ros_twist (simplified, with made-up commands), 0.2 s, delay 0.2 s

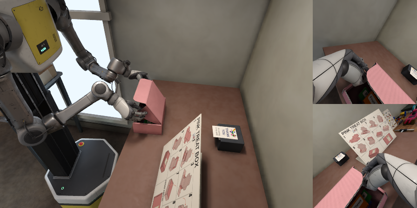R 536 -100 932, 68 43 -59, 39 -90 -21, 6, tips 17 40 134, 25 64 136, 6 61 136, -12 55 132. L 559 109 932, 57 -56 -60, -57 -80 20, 6, tips 17 -41 134, 25 -64 136, 7 -62 136, -11 -53 130. Base. Camera 631 -760 1551, -3 76 -65, 100 3 -1

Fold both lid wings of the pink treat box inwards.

right_twist: {linear: {x: -0.027, y: -0.009, z: -0.043}, angular: {x: -0.05, y: -0.26, z: 0.03}}
right_gripper: {position: 0.000}
right_thumb: {thumb_x: 0.000, thumb_y: 0.000, thumb_z: 0.000}
right_index: {index_x: 0.000, index_y: 0.000, index_z: 0.000}
right_middle: {middle_x: 0.000, middle_y: 0.000, middle_z: 0.000}
right_ring: {ring_x: 0.000, ring_y: 0.000, ring_z: 0.000}
left_twist: {linear: {x: -0.025, y: 0.015, z: -0.047}, angular: {x: -0.03, y: -0.21, z: -0.04}}
left_gripper: {position: 0.000}
left_thumb: {thumb_x: 0.000, thumb_y: 0.000, thumb_z: 0.000}
left_index: {index_x: 0.000, index_y: 0.000, index_z: 0.000}
left_middle: {middle_x: 0.000, middle_y: 0.000, middle_z: 0.000}
left_ring: {ring_x: 0.000, ring_y: 0.000, ring_z: 0.000}
cmd_vel: {linear: {x: 0.000, y: 0.000}, angular: {z: 0.00}}
